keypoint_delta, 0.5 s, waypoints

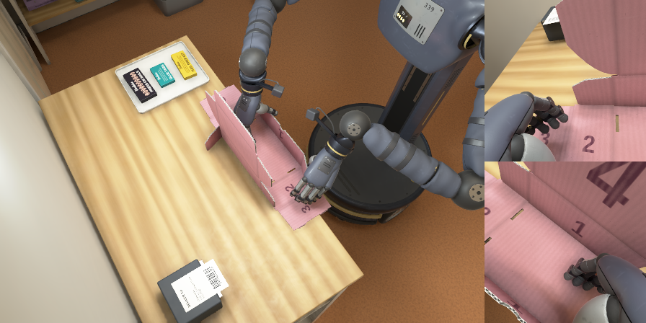R 51 1069 690, 46 88 10, -64 41 -64, 89, tips 15 -5 125, 21 99 125, 4 99 126, -13 100 121, -28 99 105. L 152 1062 509, -27 95 14, 44 0 90, 76, tips 13 -1 124, 21 -92 125, 4 -92 125, -13 -92 121, -27 -93 107. Base. Camera 1891, -1 88 47, 100 1 0

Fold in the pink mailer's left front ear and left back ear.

R498519499500495498512495508t500507501i500500500m499502499r498513497l500500500 L458502459504501497499501511t504497501i500501500m500500500l500500500 B500500500
